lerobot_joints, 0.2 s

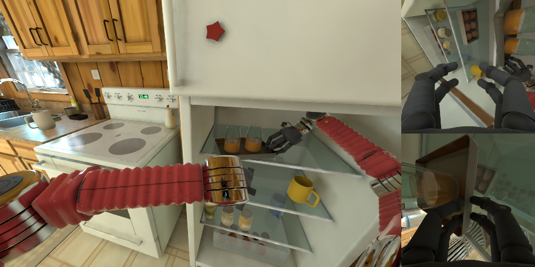R joints 2 77 26 71 -72 91 -86, 449 -639 67, 45 47 -76, -24 -75 -61, 3, tips 18 -8 146, 18 11 145, -18 10 146, -18 -5 146. L joints 94 -13 -86 106 -129 70 62, 333 -318 89, 34 -64 -69, 32 -62 72, 39, tips 19 28 146, 18 -27 146, -18 -27 146, -18 27 147. Torso joints 380. Camera 124 -47 421, 78 -46 -42, -50 -86 0
{"right_j1.pos": 2.5, "right_j2.pos": 77.2, "right_j3.pos": 25.5, "right_j4.pos": 71.1, "right_j5.pos": -72.1, "right_j6.pos": 90.9, "right_j7.pos": -85.7, "right_grip.pos": 2, "right_thumb_x.pos": 17.9, "right_thumb_y.pos": -7.5, "right_thumb_z.pos": 146.5, "right_index_x.pos": 18.4, "right_index_y.pos": 11.0, "right_index_z.pos": 145.2, "right_middle_x.pos": -18.4, "right_middle_y.pos": 10.0, "right_middle_z.pos": 145.5, "right_ring_x.pos": -18.4, "right_ring_y.pos": -5.1, "right_ring_z.pos": 145.7, "left_j1.pos": 94.1, "left_j2.pos": -12.9, "left_j3.pos": -85.7, "left_j4.pos": 105.6, "left_j5.pos": -129.4, "left_j6.pos": 70.0, "left_j7.pos": 61.6, "left_grip.pos": 31, "left_thumb_x.pos": 18.6, "left_thumb_y.pos": 27.7, "left_thumb_z.pos": 146.4, "left_index_x.pos": 18.4, "left_index_y.pos": -27.3, "left_index_z.pos": 146.4, "left_middle_x.pos": -18.4, "left_middle_y.pos": -27.1, "left_middle_z.pos": 146.3, "left_ring_x.pos": -18.4, "left_ring_y.pos": 27.5, "left_ring_z.pos": 146.6, "t1.pos": 379.7}

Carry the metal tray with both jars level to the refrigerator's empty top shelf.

{"right_j1.pos": 2.8, "right_j2.pos": 76.1, "right_j3.pos": 26.1, "right_j4.pos": 71.2, "right_j5.pos": -72.2, "right_j6.pos": 88.1, "right_j7.pos": -82.7, "right_grip.pos": 0, "right_thumb_x.pos": 17.5, "right_thumb_y.pos": 25.8, "right_thumb_z.pos": 123.3, "right_index_x.pos": 19.4, "right_index_y.pos": -30.8, "right_index_z.pos": 115.3, "right_middle_x.pos": -17.4, "right_middle_y.pos": -31.2, "right_middle_z.pos": 115.3, "right_ring_x.pos": -17.4, "right_ring_y.pos": 36.2, "right_ring_z.pos": 110.0, "left_j1.pos": 94.1, "left_j2.pos": -13.0, "left_j3.pos": -85.7, "left_j4.pos": 105.6, "left_j5.pos": -129.3, "left_j6.pos": 70.1, "left_j7.pos": 61.5, "left_grip.pos": 31, "left_thumb_x.pos": 18.6, "left_thumb_y.pos": 27.9, "left_thumb_z.pos": 146.5, "left_index_x.pos": 18.4, "left_index_y.pos": -27.7, "left_index_z.pos": 146.5, "left_middle_x.pos": -18.4, "left_middle_y.pos": -27.8, "left_middle_z.pos": 146.1, "left_ring_x.pos": -18.4, "left_ring_y.pos": 26.9, "left_ring_z.pos": 146.0, "t1.pos": 379.8}
